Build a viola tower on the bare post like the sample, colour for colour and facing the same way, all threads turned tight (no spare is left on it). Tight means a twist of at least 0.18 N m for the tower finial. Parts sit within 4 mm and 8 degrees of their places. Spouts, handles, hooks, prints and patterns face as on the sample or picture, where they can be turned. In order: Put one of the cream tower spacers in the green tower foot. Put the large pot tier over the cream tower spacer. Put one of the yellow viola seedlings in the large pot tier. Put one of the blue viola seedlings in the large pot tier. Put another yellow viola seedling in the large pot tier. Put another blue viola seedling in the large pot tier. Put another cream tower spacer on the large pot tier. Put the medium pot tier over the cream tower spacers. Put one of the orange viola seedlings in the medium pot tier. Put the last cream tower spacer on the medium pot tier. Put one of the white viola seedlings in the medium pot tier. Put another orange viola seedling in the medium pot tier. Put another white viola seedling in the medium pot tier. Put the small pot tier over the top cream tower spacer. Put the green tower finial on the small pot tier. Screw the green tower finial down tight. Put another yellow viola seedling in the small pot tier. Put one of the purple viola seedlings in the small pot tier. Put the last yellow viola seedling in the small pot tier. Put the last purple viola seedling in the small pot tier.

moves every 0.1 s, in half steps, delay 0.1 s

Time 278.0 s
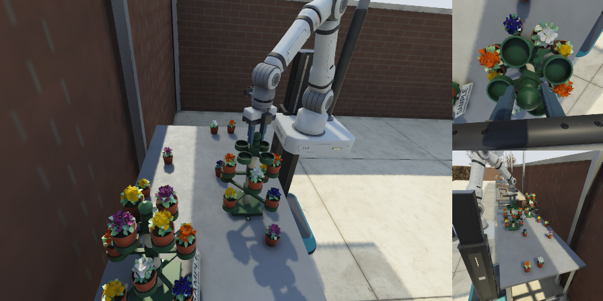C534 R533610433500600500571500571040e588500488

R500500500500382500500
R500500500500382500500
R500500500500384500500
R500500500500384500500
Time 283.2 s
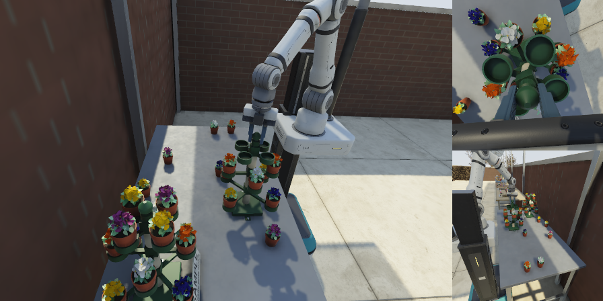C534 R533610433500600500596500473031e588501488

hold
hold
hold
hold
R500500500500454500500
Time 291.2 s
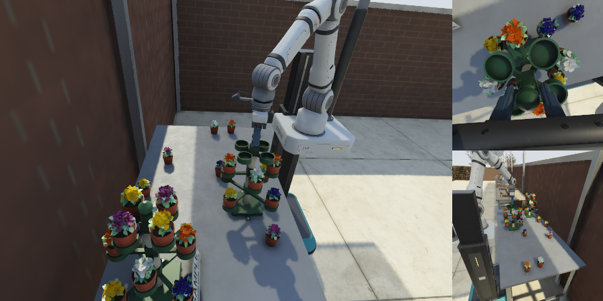C534 R533611433500600500493500600039e588501488

R500500500500382500500
R500500500500382500500
R500500500500382500500
R500498500500382500500
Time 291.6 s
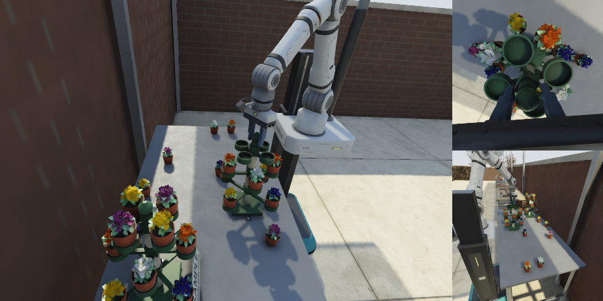C534 R533611433500600500430500571039e588501488

R500498500500382500500
R500500500500382500500
R500500500499382501500
R500500500499384501500
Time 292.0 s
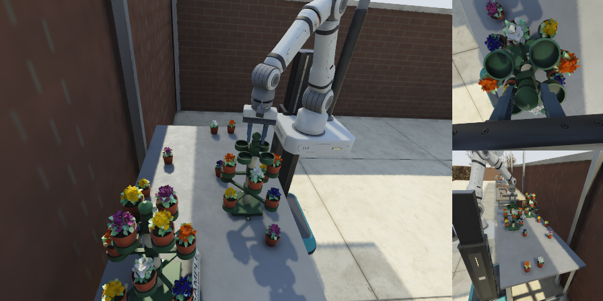C534 R533611433500600500401500487039e588501488

R501500501500384500500
R500500500501382501500
R500500500500382500500
R500498500500382500500
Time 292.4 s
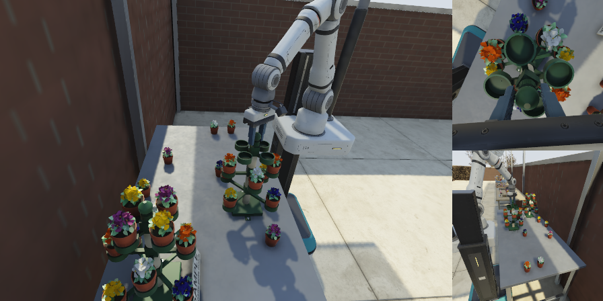C534 R533611433500600500433500426039e588501488

R500500500500382500500
R500500500500382500500
R500500500500390500486
R500498500500426500500
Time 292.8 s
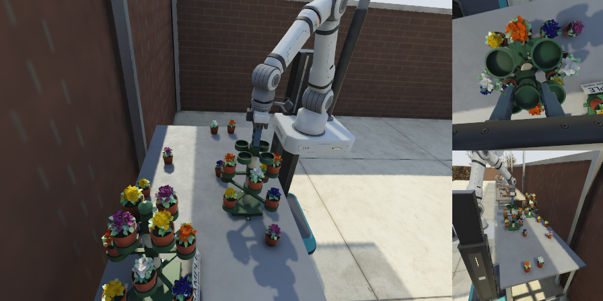C534 R533611433500600500508500400039e588501488

R500500500499466501500
R500500500500494500500
R500500500500510500500
R500500500500548500494
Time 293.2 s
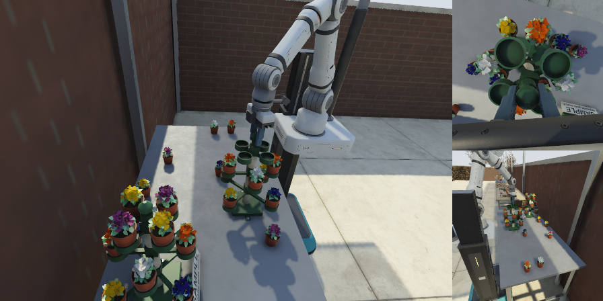C534 R533610433499600500540500408031e588501488

R500500500500586500500
R500500500500610500500
R500500500500614500500
R500500500500614500500
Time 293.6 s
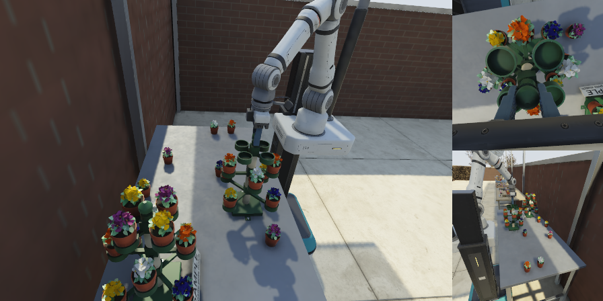C534 R533611433500600500482500402030e588501488

R500500500500614500500
R501500499500616500500
R500500497500616500500
R500500497500616500500
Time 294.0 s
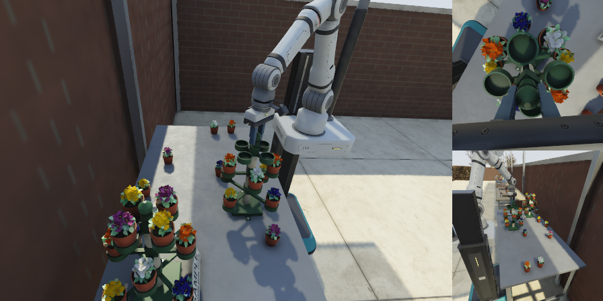C534 R533611434500600500417500444030e588501488

R500500497500614500500
R499500499500614500500
R497500497500614500500
R497500497500616500500
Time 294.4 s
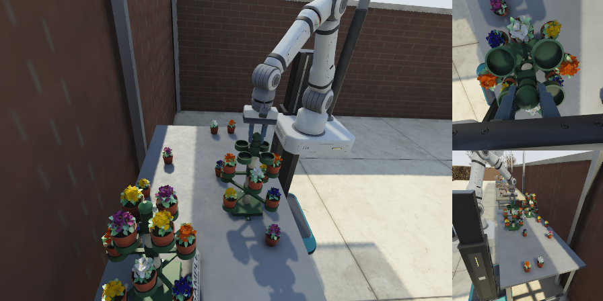C534 R533611434500600500400500509030e588501488

R497500497500616500500
R497500497500616500500
R497500497500614500500
R496500499500614500500
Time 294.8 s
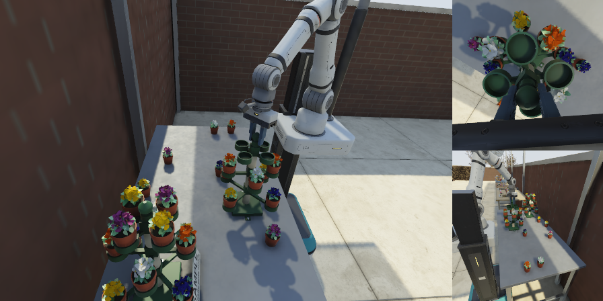C534 R533611434500600500437500578030e588501488

R496500499500614500500
R496500499500616500500
R496500499501616501500
R494500500501614501500
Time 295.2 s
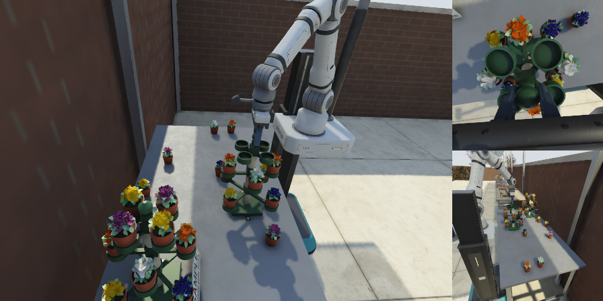C534 R533611433500600500511500599030e588501488

R496500502500614500500
R496500502500614500500
R496500502500614500500
R496500502500612500500
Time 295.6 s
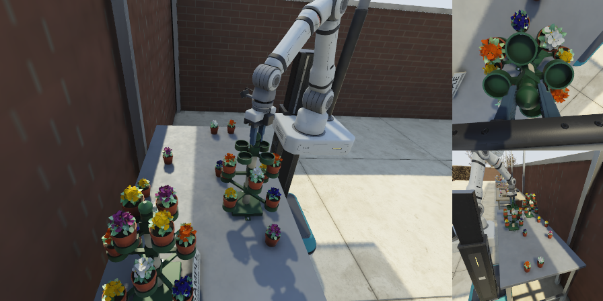C534 R533611433500600500578500562030e588501488

R497500503500602500500
R497500503500568500500
R499500501500532500510
R499500501500510500509
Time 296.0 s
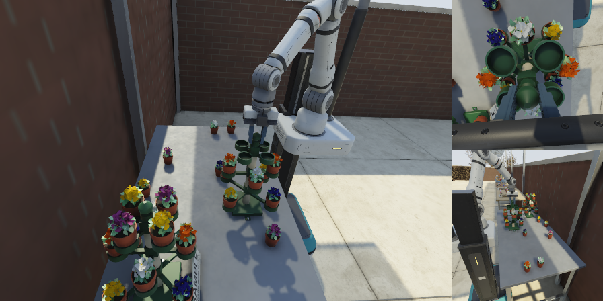C534 R533611433500600500600500501030e588501488

R499500501500504500500
R499500501
hold
hold
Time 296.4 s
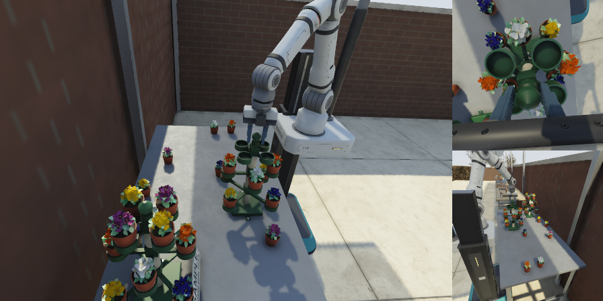C534 R533611433500600500600500496039e588501488

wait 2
R500500500500454500500
R500500500500410500500
R500500500500384500500
R500500500500384500500
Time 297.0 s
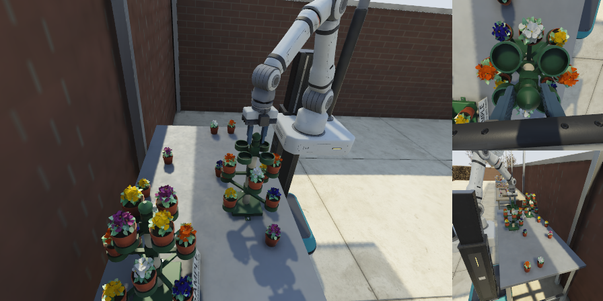C534 R533611433500600500594501534039e588501488

R500500500500382500500
R500500500500382500500
R500500500500382500500
R500500500501382501500
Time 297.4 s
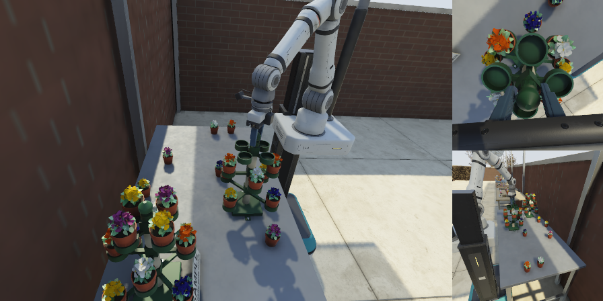C534 R533611433500600500540501592039e588501488

R500500500501382501500
R500498500500382500500
R500498500500384500500
R500500500500384500500
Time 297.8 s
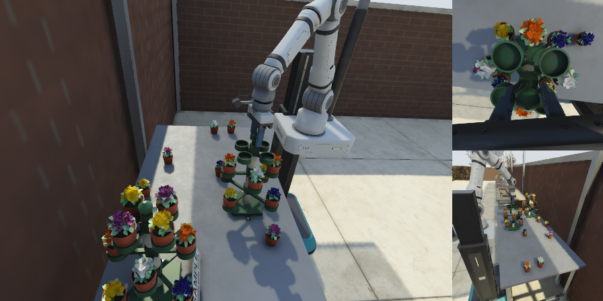C534 R533611433500600500461500592039e588501488

R501500501500382500500
R500500500500382500500
R499500501500382500500
R500500500500382500500
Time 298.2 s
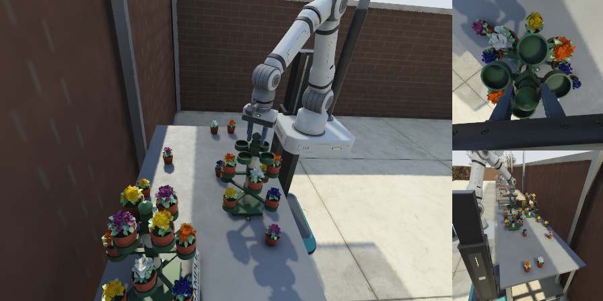C534 R533611433500600500406500535039e588501488

R500500500500382500500
R500500500500382500500
R500500500501384501500
R500500500501384501500
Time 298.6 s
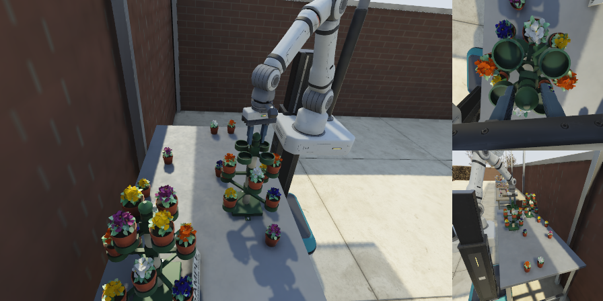C534 R533611433500600500410500456039e588501488

R500498500500382500500
R500498500500382500500
R500500500500382500500
R500500500500382500500
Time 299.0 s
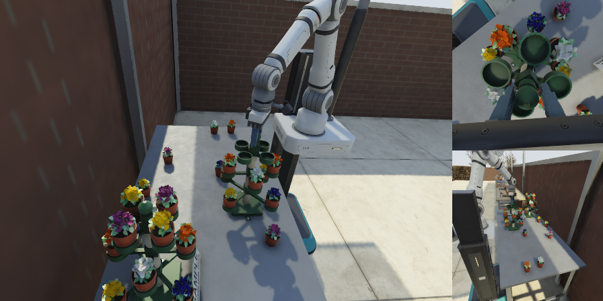C534 R533611433499600500470500405039e588501488

R500500500500382500500
R500500500500390500484
R501500501500426500500
R500500500500466500500
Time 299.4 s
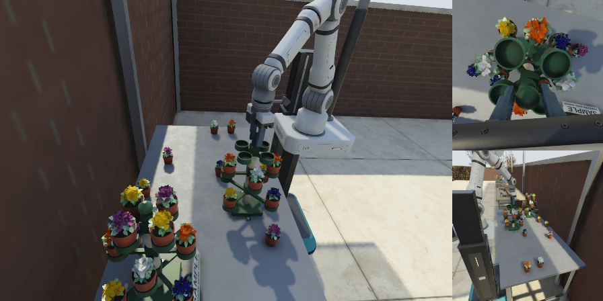C534 R533611433499600500545500411039e588501488

R500500500500494500500
R500500500500510500500
R500500500500548500500
R500500500500590500493
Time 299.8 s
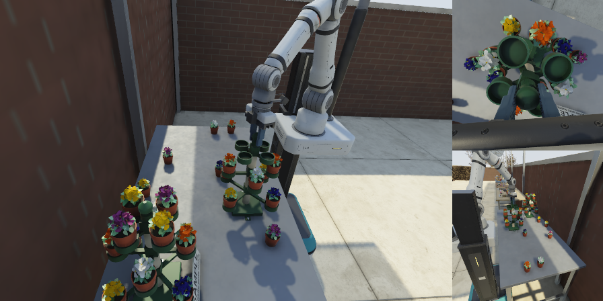C534 R533611433499600500541500409030e588501488

R500500500500614500500
R500500500500618500500
R500500500500618500500
R499500499500620500500
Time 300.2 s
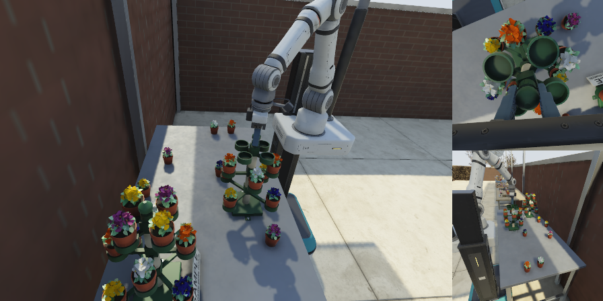C534 R533611433500600500473500404030e588501488

R499500499500620500500
R499500499500618500500
R499500499500618500500
R499500499499618501500
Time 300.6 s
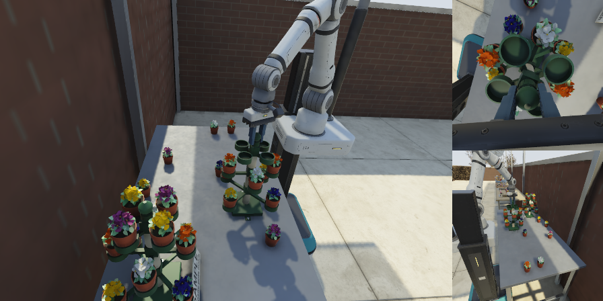C534 R533611433500600500411500454030e588501488

R499500499500620500500
R499500499500620500500
R499500499500620500500
R499500499500618500500
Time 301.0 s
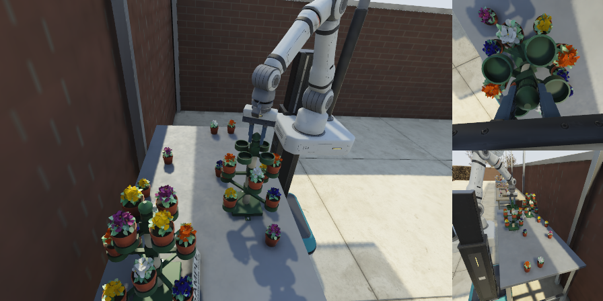C534 R533611433500600500406500534030e588501488

R499500499500618500500
R497500500500618500500
R497500500500618500500
R497500500500620500500
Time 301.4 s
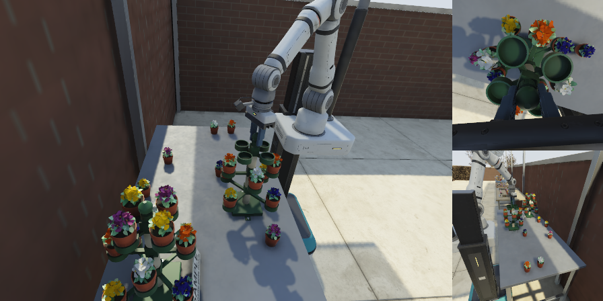C534 R533611433500600500460500592030e588501488

R497500500500620500500
R497500500500616500500
R497500500500600500500
R497500500500580500500
